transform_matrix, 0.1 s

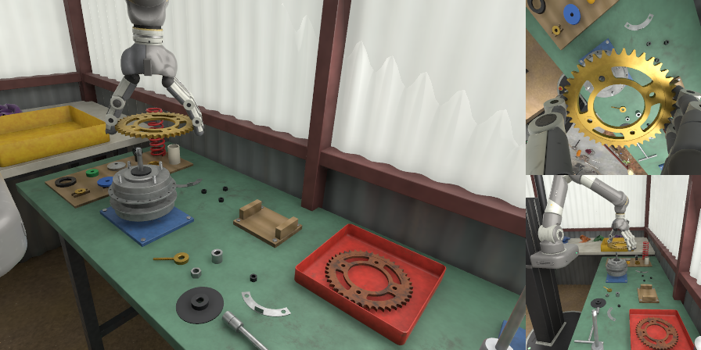R 460 139 993, -4 2 -100, 88 -48 -4, 152, tips 0 -88 177, 30 101 171, 0 104 169, -30 101 171. Base. Camera 140 -581 1243, 61 66 -44, 75 -66 5
matrix: 0.478 0.878 -0.036 0.460 0.878 -0.477 0.020 0.139 0.001 -0.041 -0.999 0.993; gripper: 0.152; thumb: 0.000 -0.088 0.177; index: 0.030 0.101 0.171; middle: 0.000 0.104 0.169; ring: -0.030 0.101 0.171
base: 0.000 0.000 0.000

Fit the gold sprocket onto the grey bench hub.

matrix: 0.408 0.912 -0.037 0.434 0.913 -0.407 0.017 0.164 0.001 -0.041 -0.999 0.979; thumb: 0.000 -0.044 0.184; index: 0.030 0.077 0.180; middle: 0.000 0.086 0.177; ring: -0.030 0.078 0.180
